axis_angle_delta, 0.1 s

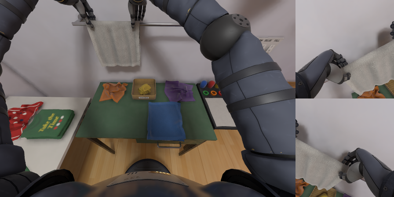R 741 73 1300, 25 17 -95, 97 -2 26, 28, tips 15 24 124, 21 67 125, 4 68 125, -12 67 122, -28 69 109. L 746 285 1301, 25 -18 -95, -96 2 -26, 26, tips 15 -25 124, 21 -66 126, 4 -67 126, -12 -67 122, -28 -74 110. Base. Head 0 52. Camera 126 0 1457, 62 0 -79, 0 -100 0

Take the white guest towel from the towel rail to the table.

right position: -0.1 0.0 0.0; gripper: 2.1; thumb: 0.0 0.3 0.0; index: 0.0 -0.5 0.0; middle: 0.0 -0.4 0.0; ring: 0.0 -0.5 0.0; little: 0.0 -0.6 0.0
left position: -0.1 0.0 0.0; rotation: 0.22 0.94 -0.28 0.1; gripper: 1.6; thumb: 0.0 -0.4 0.0; index: 0.0 0.8 -0.1; middle: 0.0 0.6 -0.1; ring: 0.0 0.6 0.0; little: 0.0 0.4 0.0
base: 0.0 0.0 0.0
head: 0.1 0.0
